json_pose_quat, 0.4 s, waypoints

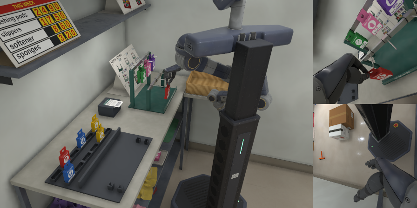R 147 -230 -22, -10 -90 -43, -49 42 -76, 96, tips 15 -12 123, 21 106 124, 4 106 125, -13 107 122, -28 104 102. L 412 155 199, -14 27 -95, -57 -81 -14, 0, tips 15 -40 125, 17 -52 126, 6 -45 63, -10 -43 56, -22 -42 51. Base. Camera -965 815 944, 79 -33 -51, -38 -92 1
{"right": {"position": [0.147, -0.230, -0.022], "rotation": [0.178, 0.192, -0.824, 0.502], "gripper": 0.096, "thumb": [0.015, -0.012, 0.123], "index": [0.021, 0.106, 0.124], "middle": [0.004, 0.106, 0.125], "ring": [-0.013, 0.107, 0.122], "little": [-0.028, 0.104, 0.102]}, "left": {"position": [0.412, 0.155, 0.199], "rotation": [0.108, -0.945, 0.290, 0.107], "gripper": 0.000, "thumb": [0.015, -0.040, 0.125], "index": [0.017, -0.052, 0.126], "middle": [0.006, -0.045, 0.063], "ring": [-0.010, -0.043, 0.056], "little": [-0.022, -0.042, 0.051]}, "base": [0.000, 0.000, 0.000]}

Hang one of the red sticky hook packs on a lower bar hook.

{"right": {"position": [0.147, -0.229, -0.022], "rotation": [0.178, 0.191, -0.824, 0.503]}, "left": {"position": [0.418, 0.160, 0.184], "rotation": [0.106, -0.945, 0.292, 0.104], "thumb": [0.017, -0.052, 0.121], "index": [0.018, -0.046, 0.123], "ring": [-0.010, -0.042, 0.056]}}
